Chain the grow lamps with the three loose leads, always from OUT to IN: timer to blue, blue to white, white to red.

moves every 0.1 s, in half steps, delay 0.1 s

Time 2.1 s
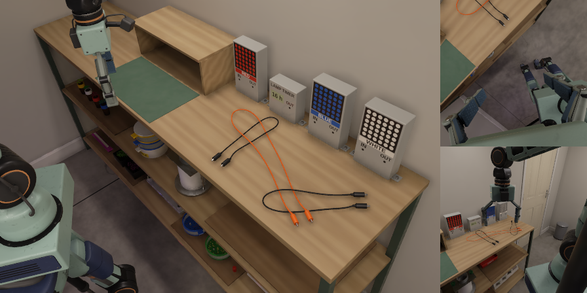C544 R421641450500600500523500403138e375550378

hold
B502499504
B507495516
B515491531
B522487546
B527484556
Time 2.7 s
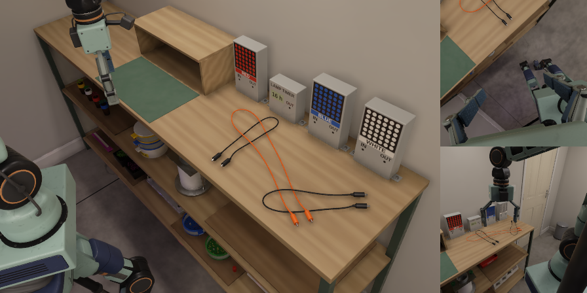C544 R421641452500600500531500405138e381550376

B531481565
B534480569
B535480571
B533482567
B530483562
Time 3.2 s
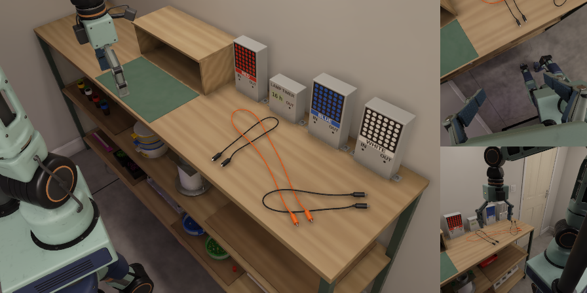C544 R421641458500600500555500416138e402550375

B524486551
B518489539
B512493526
B505497511
hold
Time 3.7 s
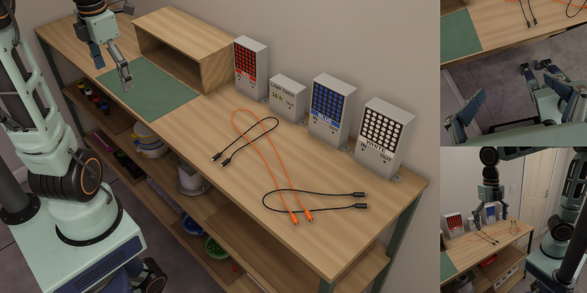C544 R420641461500600500565500424138e412550376

hold
hold
hold
hold
hold
R504504501500506500493
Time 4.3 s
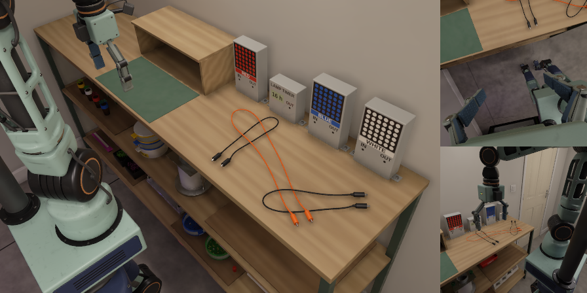C544 R420641461500600500565500424138e412550376

R510508500500512498474
R516516502501522496500
R522522503501530496460
R526526504501534496471
R528526502503536495464
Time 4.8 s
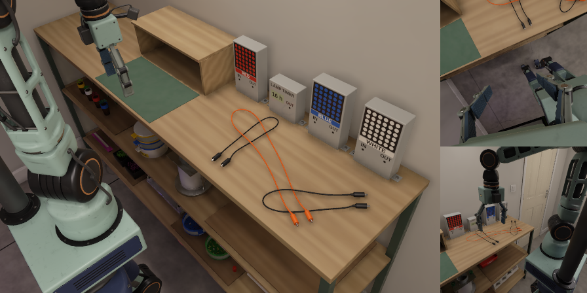C544 R424645461502600500550499413099e412550378

R528526502503538495500
R526526502503536495469
R528526504501536494500
R528526502501536494469
R528526502501536494500
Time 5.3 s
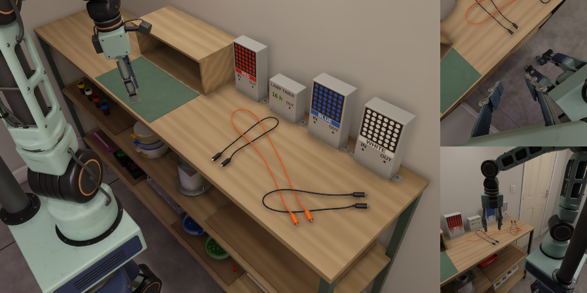C544 R432652462507600500517499401046e413550381

R528526502501536494491
R526526502499536496500
R528526502497538495500
R528526504497536495500
R526526502497536495500
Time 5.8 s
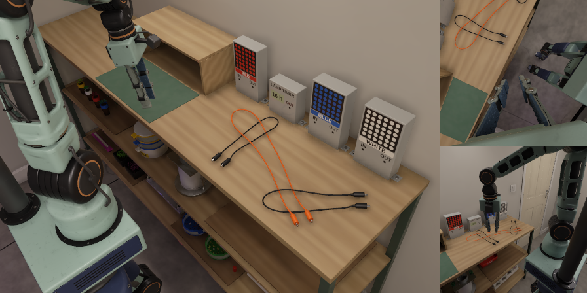C544 R439659463511599496481498402030e416551389

R526526502497536495500
R528526502497536495500
R528526502495536495500
R526526502495536495500
R526526502497536495500
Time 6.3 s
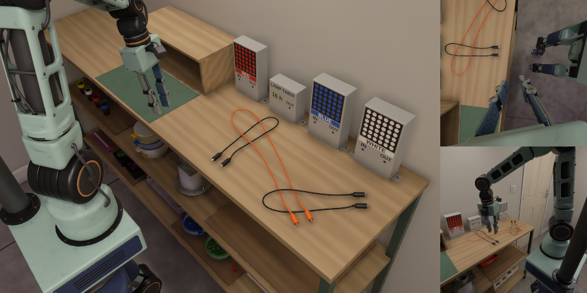C544 R447666463513598487449496414030e420553400

R526526502497536495500
R528526502497536495500
R528526504497536495500
R526528502497536495500
R526526502497536495500
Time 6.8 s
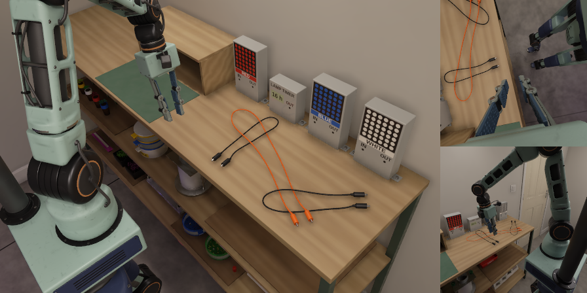C544 R453673464511597480425496434030e423555408

R526526502497536495500
R528526502495536495500
R526526502495536497500
R526526502497536495500
R526526502497536495500
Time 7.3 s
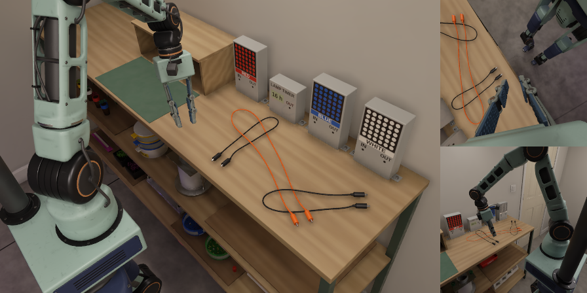C544 R462681464506596472405497468030e429562420

R524526504497536495500
R526528504497536497500
R526526502496536499500
R526526502496536501500
R526526502496536501500
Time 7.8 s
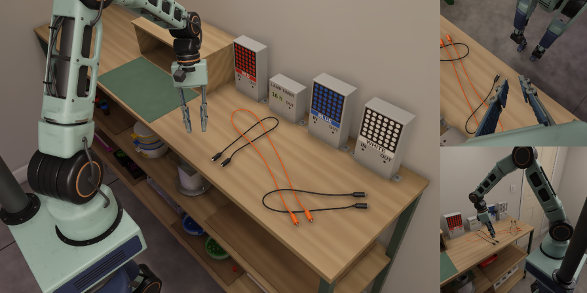C544 R468687465499595468400499499030e433567428

R526526502494536501500
R526526502496536501500
R526526502496536501500
R526526502496536501500
R526528504496536501500e520538529
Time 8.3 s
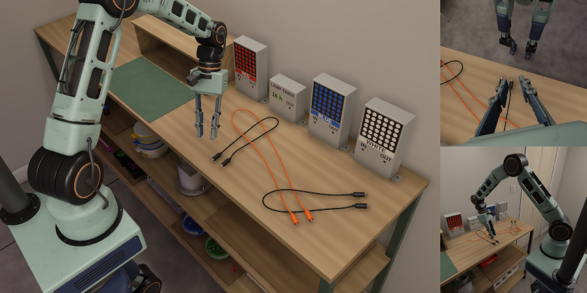C544 R476695465485593465407499537030e443578436

R524530504496536501500e510542537
R518532502495534503500e506542536
R514536501496532501500e507542532
R508532502498524501500e505532524
R501524502498514500500e503520515
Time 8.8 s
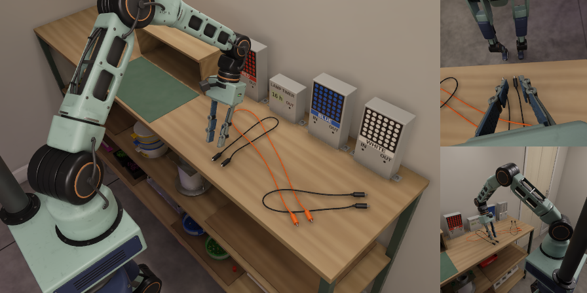C544 R481704466473591468423500564030e445589445

R498512500500506500500e500510508
R500504500500502500500
hold
R500500500
hold
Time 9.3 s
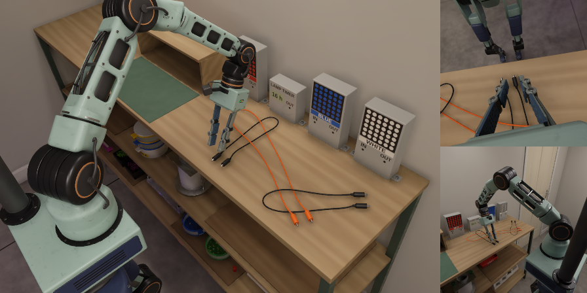C544 R481706466471590469427500568030e445590446

hold
R498508500
R498518500e496510509
R498530500e492520519
R498536500e494524519
R498536500
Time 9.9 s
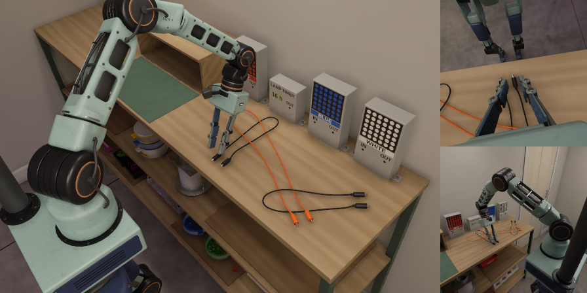C544 R481711466471590469427500568030e444594449

R500528500
R500518498
R500510500
R500504500
hold
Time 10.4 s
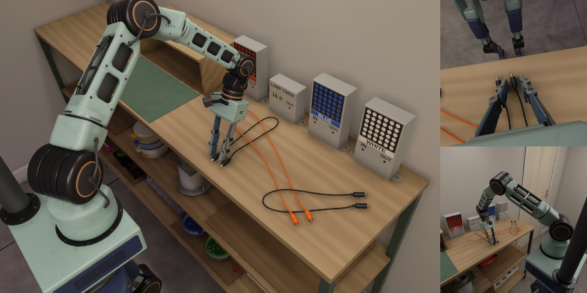C544 R481716466471590469427500568030e445597451

R500504500500500500470
hold
hold
hold
hold
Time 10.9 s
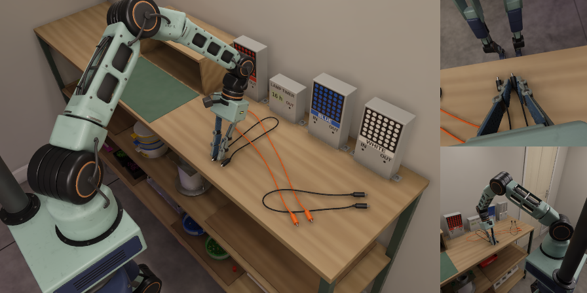C544 R481717466471591469427500568013e445597451

hold
hold
hold
R498492501
R498480501
R504470501500494500500
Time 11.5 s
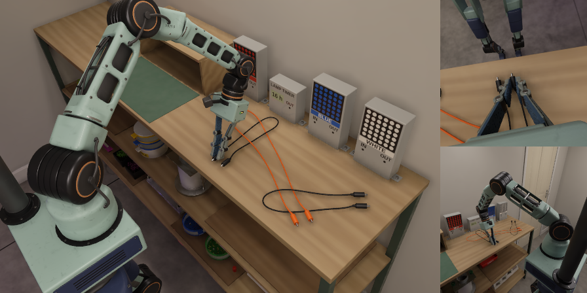C544 R481716466471591469427500568012e444596450

R508466502500486500500
R513474505500478500500
R519488508500470500500
R520496511500464500500
R520498511500464500500
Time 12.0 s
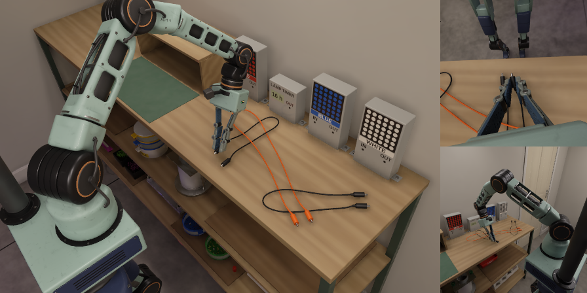C544 R484709467478591464415500552012e443594450

R520498511500464500500
R520498511500462500500
R520498511500462498500
R520496511502464499500
R522496511500464500500
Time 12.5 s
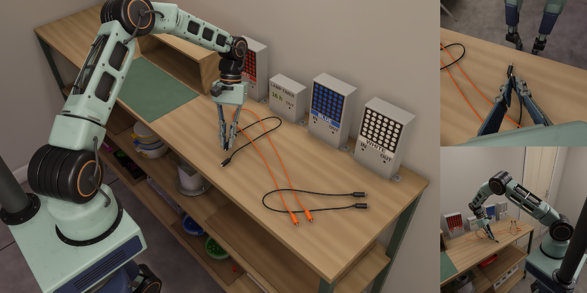C544 R490709470492591458402500519012e441595452

R522496511500464500500
R520498511500464500500
R520496511500464498500
R520498511500462498500
R520498511500462500500
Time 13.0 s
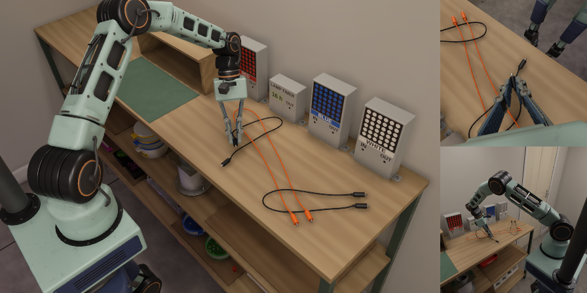C544 R496708473507591458401500485012e439595452

R520498511500464500500
R522496511502464500500
R522496511502464500500
R520496511500464500500
R520498511500464498500
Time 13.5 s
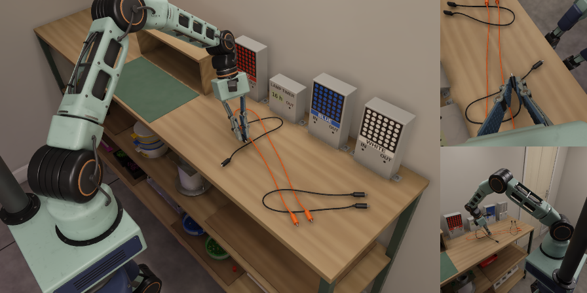C544 R501707476519591463411500455012e438592451

R520498513500464498500
R520496511500464500500
R520496511500462500500
R520496511500464500500
R520496513500464500500
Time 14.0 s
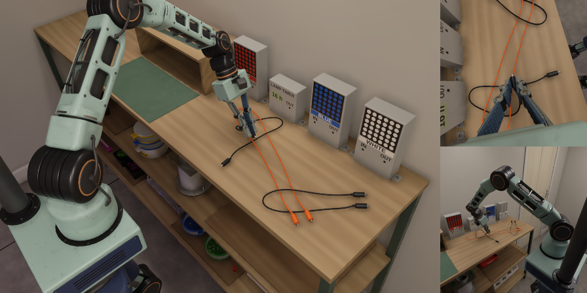C544 R506706479531591471432500426012e437589449

R522498513500464500500
R522498511502464500500
R522496511502464500500
R520496511500462500500
R520498513500462498500
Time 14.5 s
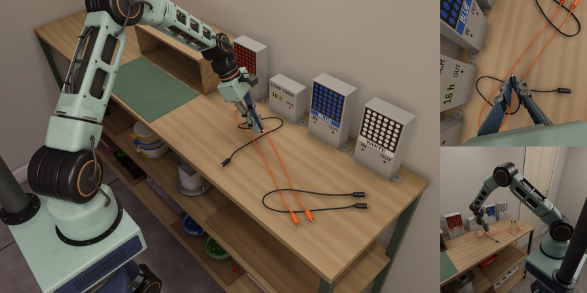C544 R513705483539591485465500406012e439584444

R520496513500464498500
R520496511500464500500
R520498511500464500500
R520496511502464500500
R520496513502464500500
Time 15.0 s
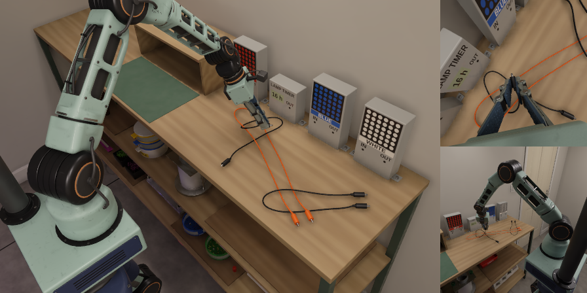C544 R518705486542591500499500400012e444581439

R520496511500464500500
R520496511500464500500
R520496511500464500500
R520496511500462500500
R522498513500462500500
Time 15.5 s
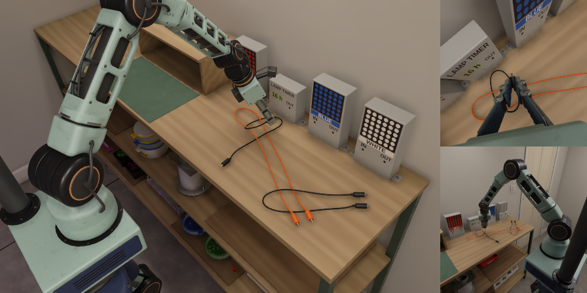C544 R523704489540591514534500406012e454579431

R521498515502464500500
R525498518502466500500
R526498519500468500500
R521498517500476500500
R514500511502486500500e534514477
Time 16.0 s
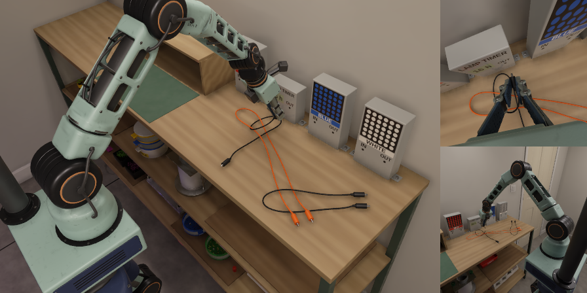C544 R530703494533591526562500421012e467582422

R507500506500494500500e520508486
R504500501500498500500e507504496
hold
hold
hold
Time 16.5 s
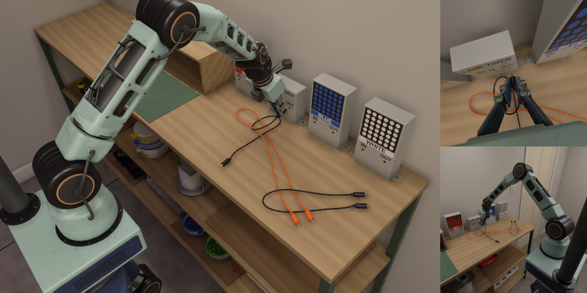C544 R531703495532591528565500424012e469583420

R502500509
R507500516498498501500
R509502514
R510500509
R508500508
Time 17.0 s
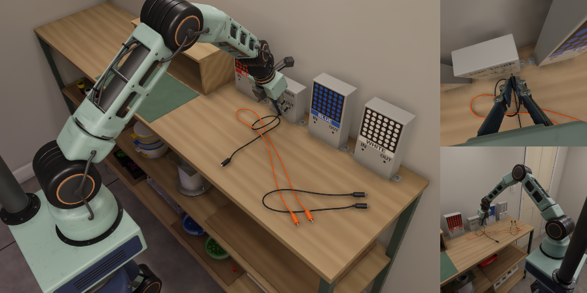C544 R533703498531591527566500425012e471586422

R508500508
R510500509
R510498509502500499500
R512498511503500497500
R513496513503500495500
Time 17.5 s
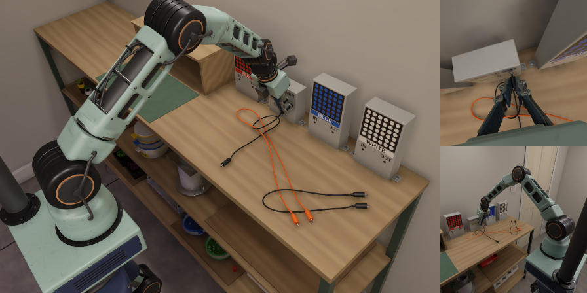C544 R535704499531591527566500425012e472588422

R517496514
R521494517505500495500
hold
R514494511
hold
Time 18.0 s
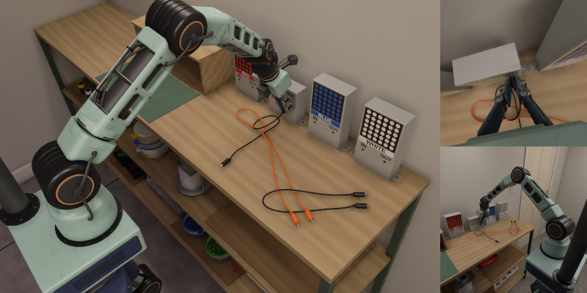C544 R536704500532591527566500425012e472589423

hold
R515494514
R517494514
R514494511
R508496508502500499500
R503496503
R498498500500500500500
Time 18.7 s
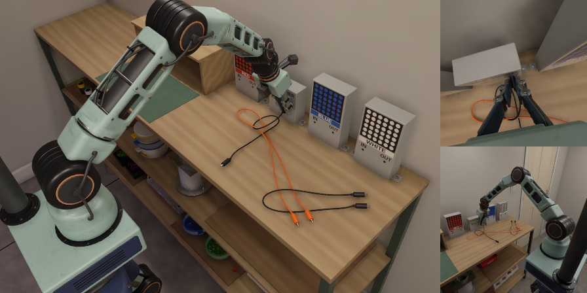C544 R536704500531591527566500425012e473589423

hold
R498498500
hold
hold
R499498498500500500517
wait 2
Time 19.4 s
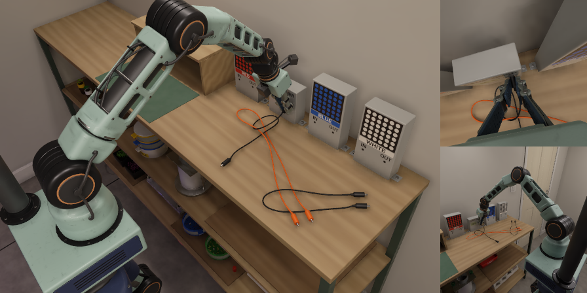C544 R536704500531591527566500425012e472589423

hold
R500502500
hold
R497494497
R493484494
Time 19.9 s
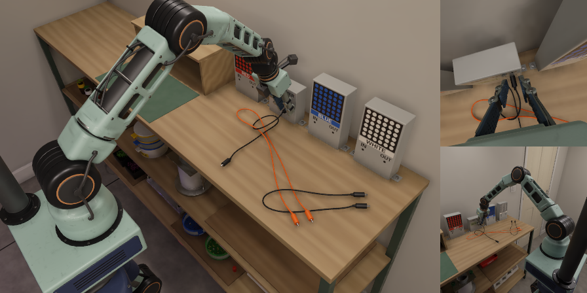C544 R535703500531591527566500425029e472588422

R486472489500504500500
R479462483500508500500
R474466480500516500500
R478480480500526500500
R479494483500532502500
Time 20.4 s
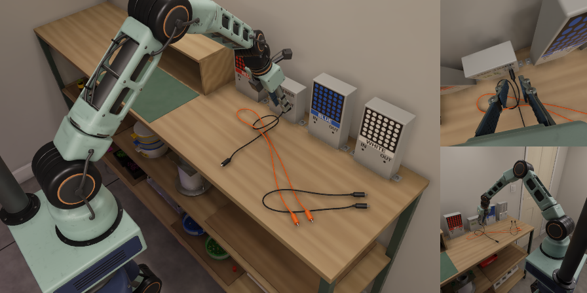C544 R530695495534591524557500418029e464580422

R481500483500536500500
R482504481498538500500
R481502485498538500500
R481504483500538500500
R481504483500536500500
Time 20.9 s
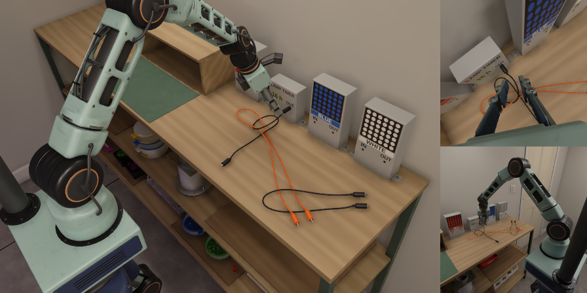C544 R525696491540591510525500403029e453578430

R483504484500536500500
R483504484498538500500
R481502483498538500500
R479502483500536500500
R481502483500536500500
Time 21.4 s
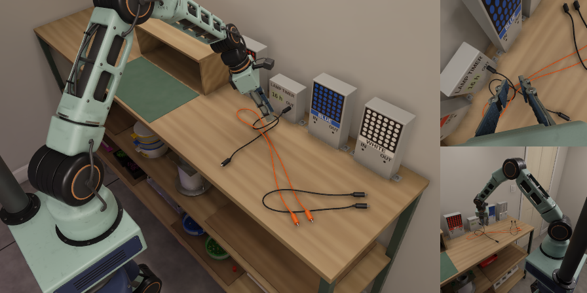C544 R520696486542591496490500401029e446579436

R481504483500538502500
R481504483500538502500
R481504483498536500500
R481502483498536500500
R481504483500538500500
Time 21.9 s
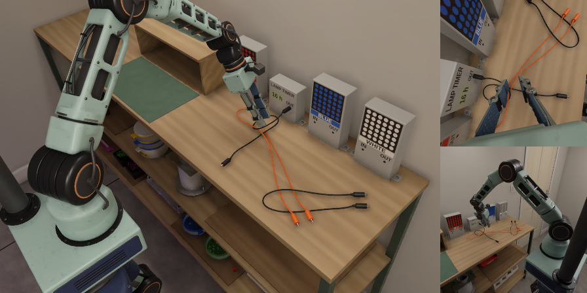C544 R515697481537591481456500410029e442582441

R482504481500538500500e500510510
R481502483500536500500e502510509
R479502483500536500500
R479504483498538500500
R481502483498536501500
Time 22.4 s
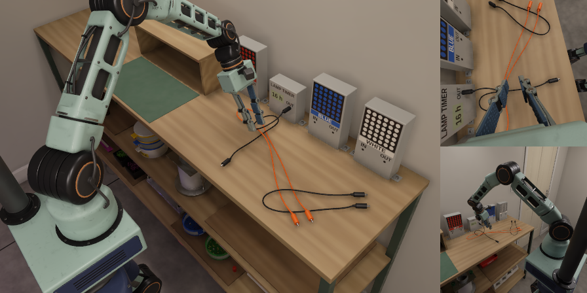C544 R509698477529591469427500432029e441585444

R481502483500536502500
R481502483500538500500
R479504483500538500500
R481504483500538500500
R481502483500538500500
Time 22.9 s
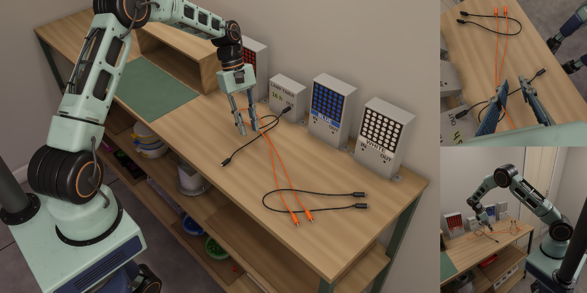C544 R504699472516591461408500462029e442587446

R481502485500536500500
R479504483500536500500
R480504481498538501500
R481502483498536501500
R483502486500536500500
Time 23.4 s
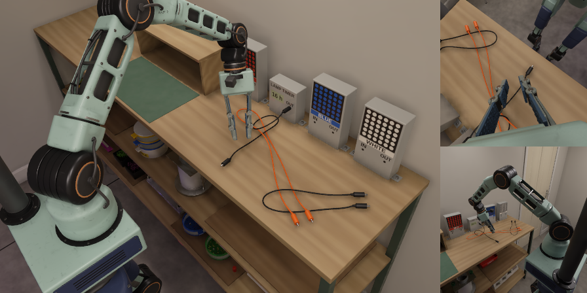C544 R499700468501591458400500496029e444589446

R481502483500538500500
R481502483500536500500
R479504485500536500500
R479502485500536500500
R481502485500538502500
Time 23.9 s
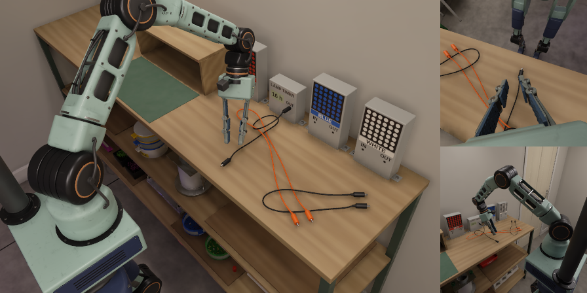C544 R493700463487591460405500531029e445589445

R483502484500538502500
R483504484500536500500
R482510488500534500500
R486520491500534500500
R493526494500530502500
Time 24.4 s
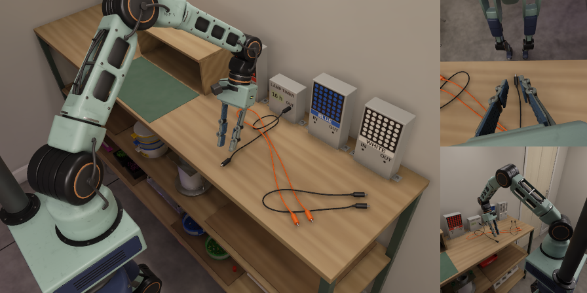C544 R489703460474591467421500561029e447588444

R497524497500520502500
R498516500500510500500
hold
R500502500
R500500500500500500500
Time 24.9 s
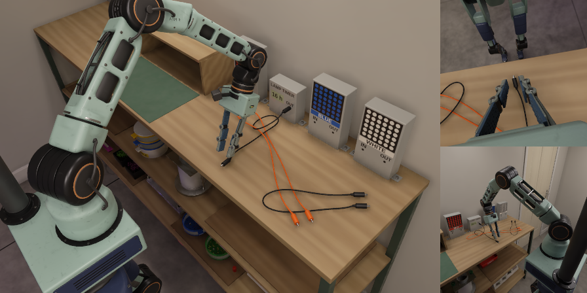C544 R488706459470591470428500569029e449590444

R500500500
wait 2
R500508500
R500518500
R500530500
R500536500
R500534500
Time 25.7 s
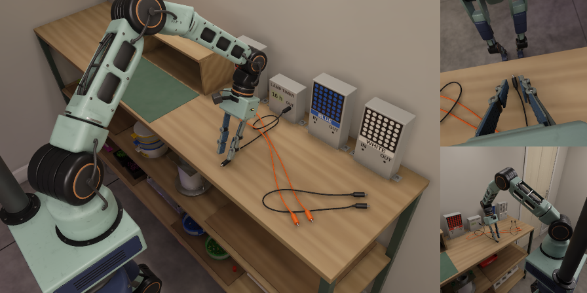C544 R488711459470590469428500569029e450593446

R500528502
R500518502
R500510500
R500504500
R500504500500500500471
